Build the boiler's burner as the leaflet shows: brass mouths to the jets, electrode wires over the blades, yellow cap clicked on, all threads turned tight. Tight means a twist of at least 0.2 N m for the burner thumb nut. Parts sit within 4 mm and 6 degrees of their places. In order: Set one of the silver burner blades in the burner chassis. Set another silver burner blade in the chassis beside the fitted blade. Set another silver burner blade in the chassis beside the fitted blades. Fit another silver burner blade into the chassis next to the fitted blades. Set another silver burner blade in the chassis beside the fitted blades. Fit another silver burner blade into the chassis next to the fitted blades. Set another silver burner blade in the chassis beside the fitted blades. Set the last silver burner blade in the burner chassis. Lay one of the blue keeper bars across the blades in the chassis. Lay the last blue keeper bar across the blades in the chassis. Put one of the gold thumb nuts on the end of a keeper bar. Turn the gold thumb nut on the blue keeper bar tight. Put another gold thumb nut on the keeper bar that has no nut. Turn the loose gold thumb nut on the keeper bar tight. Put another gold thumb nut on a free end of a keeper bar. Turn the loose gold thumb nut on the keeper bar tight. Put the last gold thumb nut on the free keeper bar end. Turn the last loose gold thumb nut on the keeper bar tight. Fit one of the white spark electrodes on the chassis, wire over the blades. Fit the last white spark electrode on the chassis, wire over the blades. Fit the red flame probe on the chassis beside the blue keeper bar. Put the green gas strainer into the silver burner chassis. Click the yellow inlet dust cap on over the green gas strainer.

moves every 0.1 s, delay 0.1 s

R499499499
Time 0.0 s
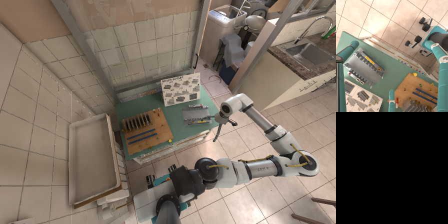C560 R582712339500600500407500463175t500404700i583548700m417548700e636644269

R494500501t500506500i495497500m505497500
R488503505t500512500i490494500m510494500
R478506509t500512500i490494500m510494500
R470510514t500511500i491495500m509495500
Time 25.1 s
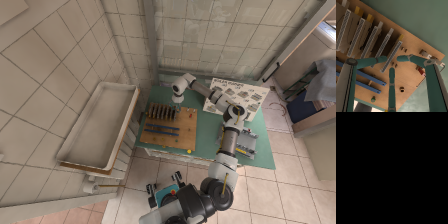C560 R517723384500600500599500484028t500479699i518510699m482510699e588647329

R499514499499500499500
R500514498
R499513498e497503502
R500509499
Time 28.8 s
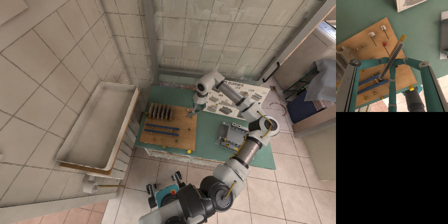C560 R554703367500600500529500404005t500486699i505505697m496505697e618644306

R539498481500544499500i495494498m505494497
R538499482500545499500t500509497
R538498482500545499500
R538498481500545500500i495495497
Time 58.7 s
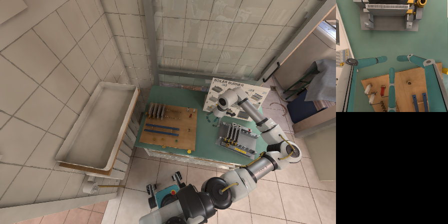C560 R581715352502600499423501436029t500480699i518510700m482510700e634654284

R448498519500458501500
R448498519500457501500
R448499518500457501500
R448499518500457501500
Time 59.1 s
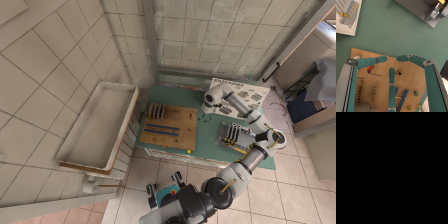C560 R563716360502600499464500407029t500480699i518510700m482510700e625654299

R448498518500458501500
R448498518500458501500e464499535
R448499519500458501500e463498533
R447499520500458501500
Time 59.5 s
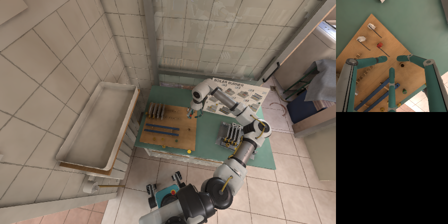C560 R545716366501600499514499401029t500480699i518510700m482510700e613655312

R446498520501459501500
R445498520501460501500
R445498520501461501500
R444498520500462501500
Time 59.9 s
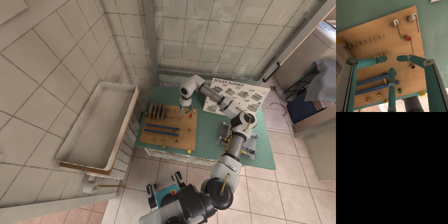C560 R527716373501600499560499420029t500480699i518510700m482510700e599654323

R442499521500463501500
R441500521501465501500
R442502520501468501500
R446506519501472501500
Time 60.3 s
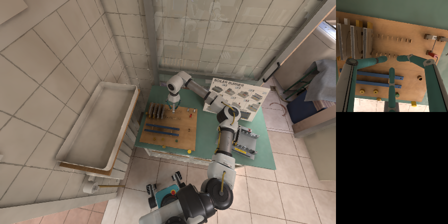C560 R508716381500600499589499453029t500480699i518510700m482510700e580654332

R458511515501479500500
R472516510501485500500
R486512504
R494506500501496501500
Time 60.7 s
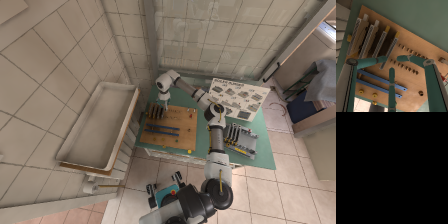C560 R493719387501600499598499480029t500480699i518510700m482510700e565655336

hold
hold
hold
hold
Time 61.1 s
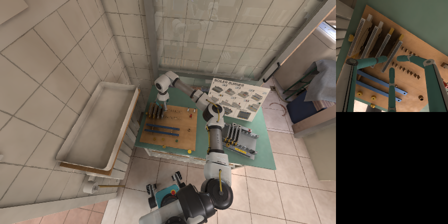C560 R491721387500600500599500484029t500480699i518510700m482510700e564656336

hold
hold
R501499498
hold
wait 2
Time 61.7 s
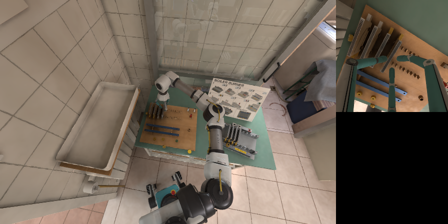C560 R491721387500600500599500483029t500480699i518510700m482510700e564656336

R499498499
R499499499
R498503499
R498509499
R499513499
R499514499
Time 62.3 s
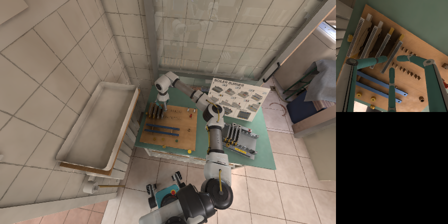C560 R491723387500600500599500483029t500480699i518510700m482510700e564656336

R499514499
R499513499
R500509499
hold
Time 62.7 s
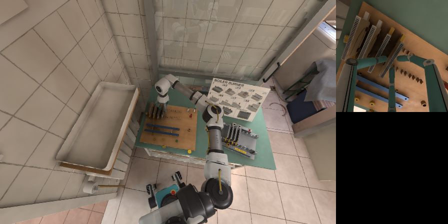C560 R491729388500600500599500483029t500480699i518510700m482510700e564659336

hold
hold
Rt500503500i497498500m503498500
Rt500505500i495497500m505497500
Rt500505500i495497500m505497500
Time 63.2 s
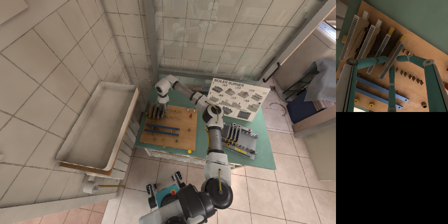C560 R491729388500600500599500483025t500481699i516509700m483509700e564659336

Rt500505500i495497500m505497500
Rt500504499i494497498m506497498
Rt500512496i484491494m516491494
Rt500519492i477486488m523486488
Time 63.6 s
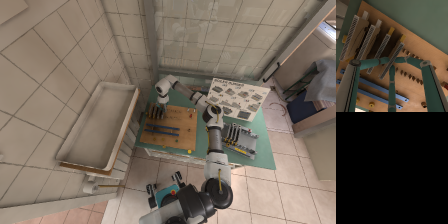C560 R491729388500600500599500483012t500486699i510506699m490506699e564659336

R499496499i483487492m517488492
R499494499t500516495i489489495m510489495
R499491499t500515496i491489496m508489496
R499488498500500499500t500514496i492488496
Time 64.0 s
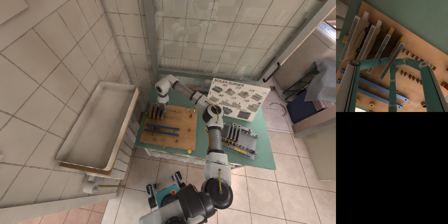C560 R491729388500600500599500483005t500487699i505505698m495505697e564659336

R500485498t500513495i494489496m506490496
R500481498t500511496i498492497m502492498
R500476499t500509497i501494499m498494500
R500469499t500508498i502495500m498495500
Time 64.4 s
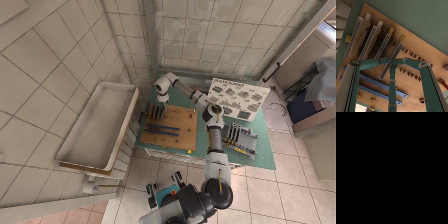C560 R491724387500600500599500483006t500486699i505504698m495504698e564657336

R504456497500502500500
R510446494500505500500t500507498i496496498m504496498
R528451487500512500500i497497498m503497499
R544464481500520500500t500506498i498498499m501498499
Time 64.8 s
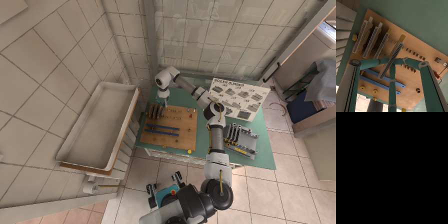C560 R493709387500600500598500480006t500486699i505505698m495505698e565651336

R556481477500527500500i500498499m500498499e556495485
R559491475500530500500t500505499
R557496475500533500500i499497499m501497499
R556498475500534499500t500508498i495495498m505495498
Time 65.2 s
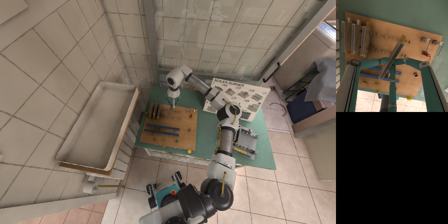C560 R512703379500600501587500451007t500486700i506506698m494506698e582648331

R554499476499535500500t500509497
R553499477499536500500t500508497i496495498m504495498
R552498478499538500500t500506498i497496499m502496499
R551498478500538499500i499496499m501497499
